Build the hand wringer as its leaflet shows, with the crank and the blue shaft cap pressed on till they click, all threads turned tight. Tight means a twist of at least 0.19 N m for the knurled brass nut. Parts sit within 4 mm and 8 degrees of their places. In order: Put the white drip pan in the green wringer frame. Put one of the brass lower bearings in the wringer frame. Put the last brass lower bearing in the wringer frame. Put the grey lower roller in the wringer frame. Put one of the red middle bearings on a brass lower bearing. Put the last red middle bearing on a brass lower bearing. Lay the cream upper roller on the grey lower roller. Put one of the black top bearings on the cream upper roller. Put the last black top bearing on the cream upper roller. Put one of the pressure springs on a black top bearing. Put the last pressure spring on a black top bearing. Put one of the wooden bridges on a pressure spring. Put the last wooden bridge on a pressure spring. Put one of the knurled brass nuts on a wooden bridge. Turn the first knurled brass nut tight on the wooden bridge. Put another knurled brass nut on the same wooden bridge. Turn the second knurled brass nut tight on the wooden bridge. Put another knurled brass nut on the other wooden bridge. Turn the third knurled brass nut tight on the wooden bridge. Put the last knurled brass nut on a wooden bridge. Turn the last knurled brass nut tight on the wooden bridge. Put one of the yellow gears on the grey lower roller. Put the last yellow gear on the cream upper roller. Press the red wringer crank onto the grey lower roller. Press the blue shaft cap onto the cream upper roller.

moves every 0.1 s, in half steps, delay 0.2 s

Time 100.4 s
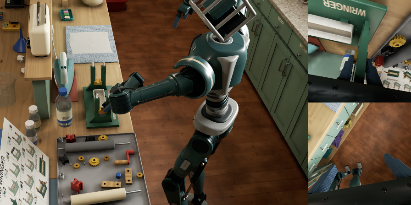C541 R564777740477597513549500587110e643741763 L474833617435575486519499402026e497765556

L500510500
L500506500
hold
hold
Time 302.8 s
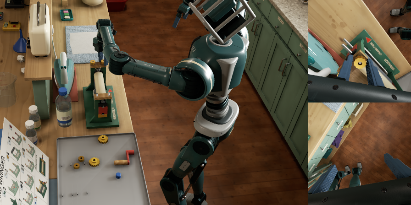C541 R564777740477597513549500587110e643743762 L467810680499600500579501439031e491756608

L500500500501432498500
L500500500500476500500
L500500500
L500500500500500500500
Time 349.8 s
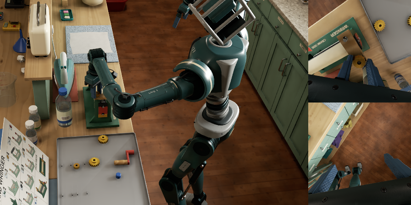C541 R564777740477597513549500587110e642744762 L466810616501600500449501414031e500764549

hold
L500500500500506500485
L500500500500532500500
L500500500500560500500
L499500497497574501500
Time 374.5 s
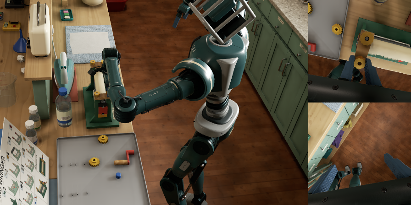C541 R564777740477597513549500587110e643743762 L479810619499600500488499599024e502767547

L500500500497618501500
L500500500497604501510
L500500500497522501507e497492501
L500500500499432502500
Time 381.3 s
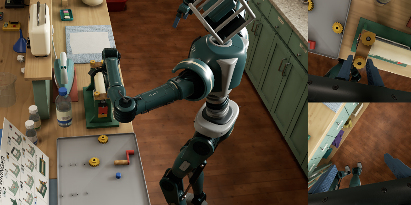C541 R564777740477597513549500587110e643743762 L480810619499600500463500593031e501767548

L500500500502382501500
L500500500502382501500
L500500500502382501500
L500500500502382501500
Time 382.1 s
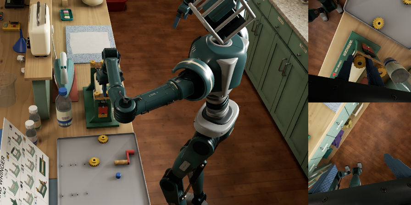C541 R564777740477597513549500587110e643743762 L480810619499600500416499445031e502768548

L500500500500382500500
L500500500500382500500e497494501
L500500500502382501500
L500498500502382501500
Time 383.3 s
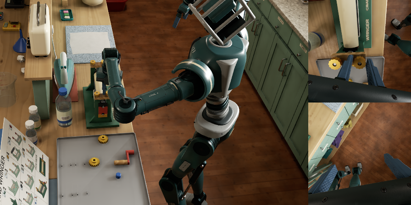C541 R564777740477597513549500587110e642744762 L480810619499600500600501493031e501768548

hold
hold
L500500500498534499485
L500500500498566499500
L500500500500580500500
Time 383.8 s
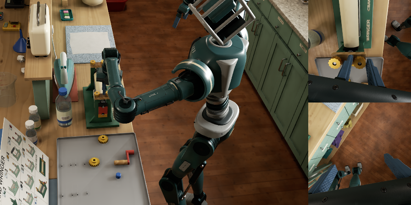C541 R564777740477597513549500587110e642744762 L480810619499600500600501492031e501768548

L498500499500580500500e501492496
L498500499498580499500
L498500499498580499500
L498500499498582499490
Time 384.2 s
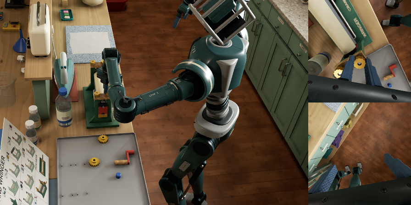C541 R564778740477597513549500587110e642744762 L480810619499600500579500438024e501767548

L498500499498580499500
L497500501498580499500
L497500501498580499500
L497500501498580499500
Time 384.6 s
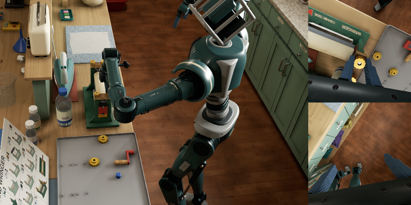C541 R564777740477597513549500587110e642744762 L480810619499600500530500404024e501767548

L497500501498580499500
L497500501498580499500
L497500501497580501500
L497500501497580501500e499494502
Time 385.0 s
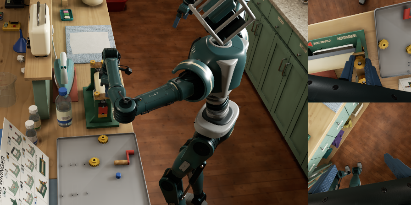C541 R564777740477597513549500587110e642744762 L480810619500600500470500405024e501768548

L497500501497580501500
L497500501497582501500
L497500501498582499500
L499500502498580499500
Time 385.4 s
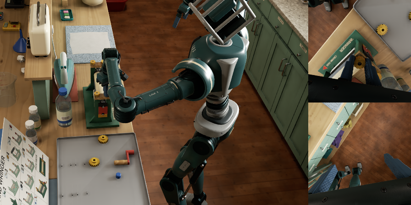C541 R564777740477597513549500587110e642743762 L480810619500600500421500438024e502767548

L499500502499580502500
L499500502500582500500
L499498502500580500500
L499498502497580501500
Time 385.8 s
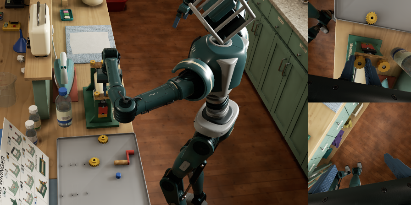C541 R564777740477597513549500587110e643743762 L480810619500600500400500494024e501767548

L499498502498580499500
L499498502498582499500e498490499
L499498502500582500500
L499498502500580500500
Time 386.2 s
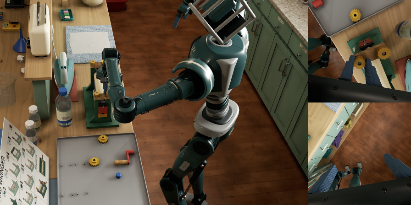C541 R564777740477597513549500587110e643743762 L480810619500600499414500551024e501768548

L499498502498580499500
L499498502498580499500
L499498502498580499500
L499498502498582499500
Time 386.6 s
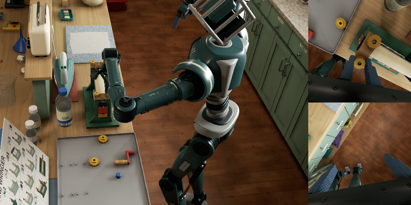C541 R564777740477597513549500587110e642744762 L479810619499600500459500591024e501766547

L499498502498580499500
L500498500498580499500
L500498500498580499500
L500498500498582499500
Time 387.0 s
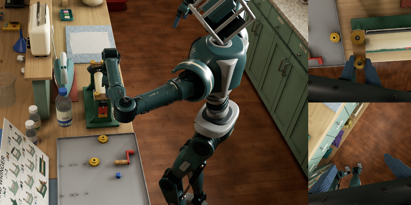C541 R564777740477597513549500587110e642744762 L479810619499600500517500598024e501767547

L500498500497582501500
L500498500496580501500
L500498500496574501500e497492503
L500498500497548501500
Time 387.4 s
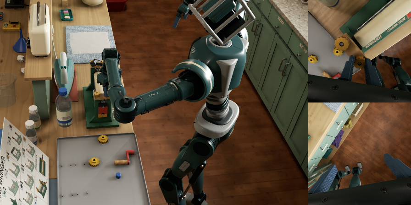C541 R564777740477597513549500587110e642744762 L480810619500600501571500571024e502767547

L500500500500488500500
hold
hold
hold
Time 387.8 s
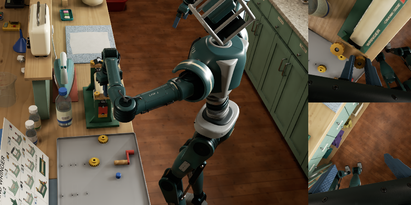C541 R564777740477597513549500587110e642744762 L479810619500600500581500558024e501766548

hold
L500500500500510500500
L500500500500520500500
L500500500500526500500
L500500500500526500500
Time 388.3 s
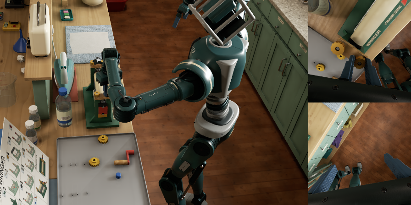C541 R564777740477597513549500587110e642744762 L479810619500600500582500557024e501766548

hold
hold
hold
L500500500500504500510
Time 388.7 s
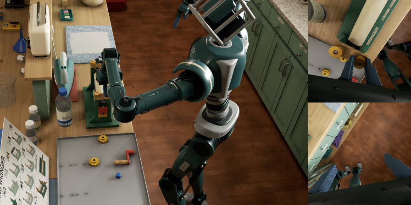C541 R564777740477597513549500587110e642744762 L479810619500600500589500545024e501766547

hold
hold
hold
L501494498
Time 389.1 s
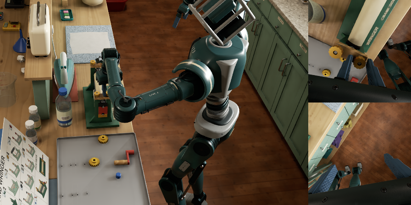C541 R564777740477597513549500587110e642744762 L479810619500600501590500544034e501766547

L501484498
L508470496501500504500
L522454493504500512500
L536446487511500518500
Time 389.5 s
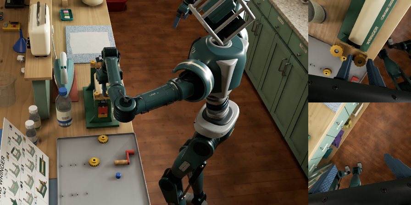C541 R564777740477597513549500587110e642744762 L480808619500600500590500543034e501766547

L549448481515500524500
L549458481515500524500
L537472485511500518500
L522484491505500510500
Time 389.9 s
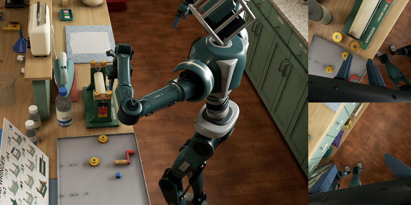C541 R564777740477597513549500587110e642744762 L488797616484598509589510544034e507763540

L508494496502500505500
hold
hold
hold
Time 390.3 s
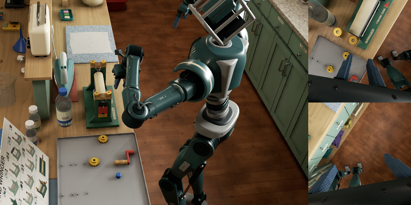C541 R564777740477597513549500587110e642744762 L492794614477596513588515544034e512761535

B500500502
B500502509
B499504519
B499506530
B498507540
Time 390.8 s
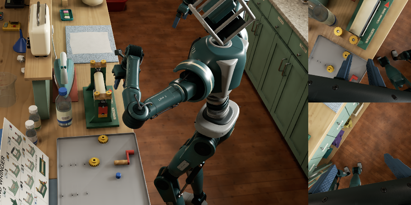C541 R563778740477597512548500588110e641744762 L492794613477597512588515545034e512761534

B498509549
B498510556
B498512563
B497513569
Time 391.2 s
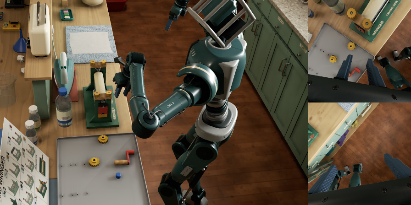C541 R550778731476597510538500593110e625744763 L494794597476597510582515555034e524761521

B496514574
B496514577
L502500501 B496514580
B496515581
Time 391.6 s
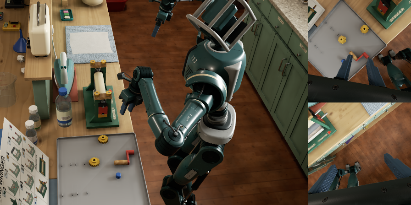C541 R529778712475597505518500598110e597744758 L503794570474597505569515570034e547761501

B496515580
B497515578
B497514575
L500500500 B497513570
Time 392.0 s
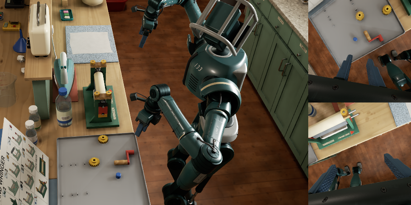C541 R511778685474597498494500600110e566744746 L520794540474597498550515585034e579761484

B497511565
B497510558
B498509550
B499508541
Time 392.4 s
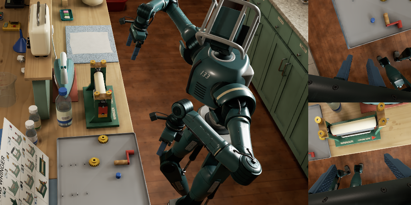C541 R501777658475597493473500596110e541744729 L540794518475597493531515594034e610761476

B499506532
B499504522
B499502511
hold
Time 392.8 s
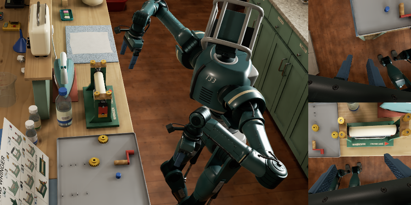C541 R498777641476597490461500592110e528744717 L555794507476597490519515597034e630761475

hold
hold
hold
hold
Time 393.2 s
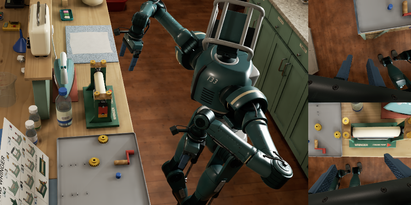C541 R497777639476597489459500591110e526744715 L557794506476597489517515597034e632761475

E493500
E473500
E442500
E408500
E379500
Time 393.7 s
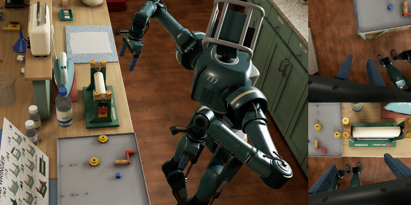C541 R497777639476597489459500591110e526744715 L557794506476597489517515597034e632761475

E360500
E352500
E357500
E373500
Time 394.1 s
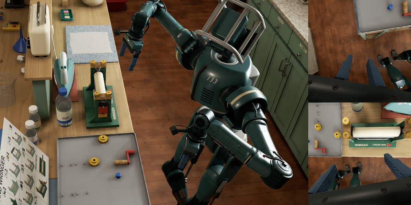C541 R497777639476597489459500591110e526744715 L557794506476597489517515597034e632761475

E401500
E436500
hold
hold
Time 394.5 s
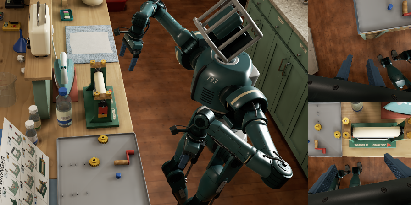C541 R497777639476597489459500591110e526744715 L557794506476597489517515597034e632761475

hold
hold
hold
hold
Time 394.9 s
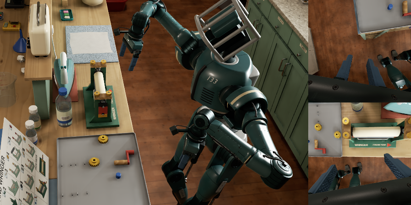C541 R497777639476597489459500591110e526744715 L557794506476597489517515597034e632761475

R497506490498510500500
R494516479496524502500
R487528463490544501500
R483538448486560503500
R482544438482570504500
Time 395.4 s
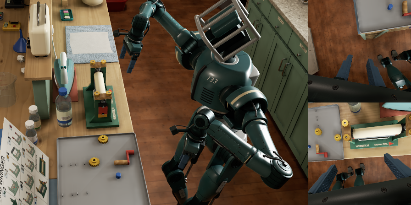C541 R496780635474596490471502596110e525743713 L557794506476597489517515597034e632761475

R480546436480572504460e459472440
R480546436478572504460e460472436
R480546434475574506460
R480546434473574508461
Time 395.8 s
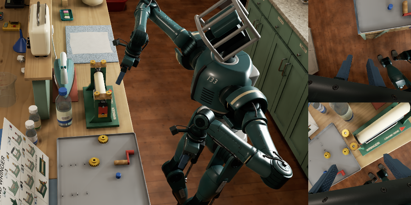C541 R492789622467594492521515596103e517738703 L557794506476597489517515597034e632761475

R480548434473572508500
R480546436471570507500
R480546436469570507500e467508419
R480546434467572507500e472512417
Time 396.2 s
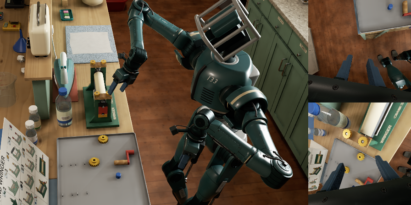C541 R488799608459591495566533567067e508735687 L557794506476597489517515597034e632761475

R480546434465570509500
R480546436465568509500
R480546436463568511500
R480546436463568511500
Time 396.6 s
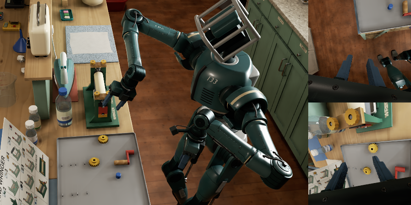C541 R484809594451587497586549516059e501738669 L557794506476597489517515597034e632761475

R482546436461566510500
R482544436459564512500
R480544436459564512500
R480546434457564512500
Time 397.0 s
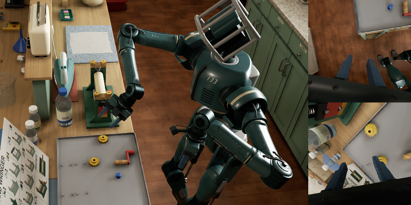C541 R479819580444583500576551460059e498748652 L557794506476597489517515597034e632761475

R480546436455562512500
R480546436453560514500e516554437
R480544436453560514500 Le502498500
R482542438455558514500
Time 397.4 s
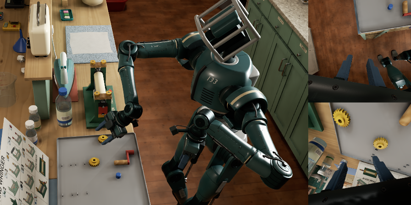C541 R475829566437578502542536417059e499761637 L557794506476597489517515597034e632761475

R483538444457552512500
R488532459465538511500
R490518473477524508500
R493508487488510503500
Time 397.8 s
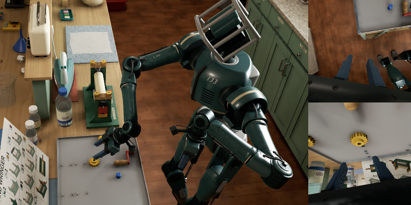C541 R471838554431572505502508400059e505772623 L557794506476597489517515597034e632761475

hold
R500500500500500500500
hold
R500500500
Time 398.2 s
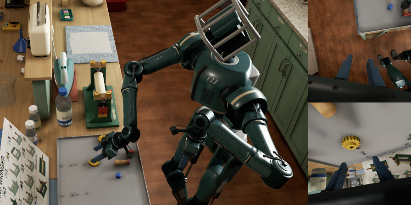C541 R470840551430571504494500400059e507776619 L557794506476597489517515597034e632761475

hold
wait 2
R498500502
hold
hold
